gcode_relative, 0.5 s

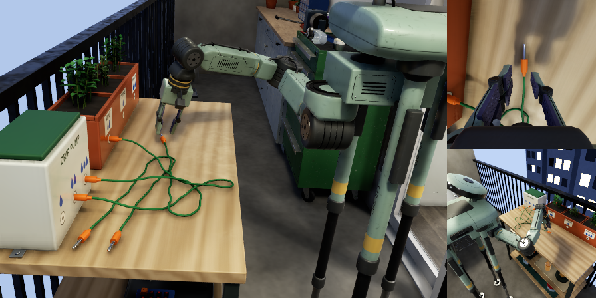R 643 -227 58, 24 -16 -96, -95 -22 -21, 32. Base. Camera 560 981 539, -7 -91 -41, -100 5 7

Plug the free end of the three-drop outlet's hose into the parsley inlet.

G91 G1 X0.6 Y0.2 Z-31.3 A0.0 B0.0 C0.5 S0.0
